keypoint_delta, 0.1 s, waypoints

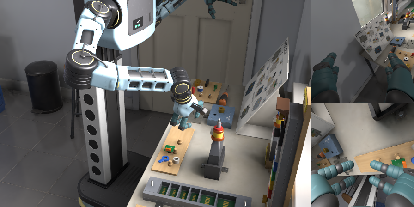R 120 729 1112, 22 91 35, -61 41 -68, 29, tips 19 -23 109, 19 22 109, -19 22 109, -19 -22 109. L 333 511 1782, 54 36 -76, -83 35 -43, 112, tips 19 66 131, 19 -66 131, -19 -66 131, -19 66 131. Base. Camera 834, 0 51 86, 100 0 0

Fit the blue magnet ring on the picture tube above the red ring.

R473514484513489508535495496t500500500i500499500m500499500r500501500 L499500500501500501500499501 B500500500
